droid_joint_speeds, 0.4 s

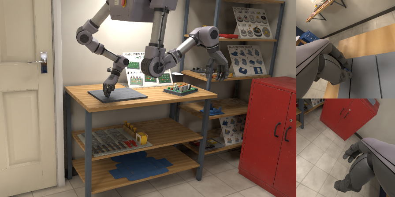R joints -15 3 140 0 -100 0, 313 -287 283, -21 -5 -98, 98 0 -21, 60, tips 15 9 125, 24 84 126, 5 84 125, -14 85 122, -36 84 110. L joints -42 25 105 43 -93 -147, 12 364 43, 0 0 -100, 85 52 0, 3, tips 15 -37 124, 21 -54 125, 5 -57 125, -12 -42 56, -28 -39 51. Torso joints 659. Base. Camera -717 -1381 564, 49 83 -27, 87 -50 6

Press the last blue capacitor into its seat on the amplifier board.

[0.00, 0.00, 0.00, 0.00, 0.00, 0.00, 0.37, 0.000, 0.000, 0.000, 0.000, 0.000, 0.000, 0.000, 0.000, 0.000, 0.000, 0.000, 0.000, 0.000, 0.000, 0.000, -0.16, 0.19, 0.30, 0.16, 0.01, 0.26, 1.00, 0.000, 0.000, 0.000, 0.000, 0.000, 0.000, 0.000, 0.000, 0.000, 0.000, 0.000, 0.000, 0.000, 0.000, 0.000, 0.000, 0.000, 0.000, 0.000]
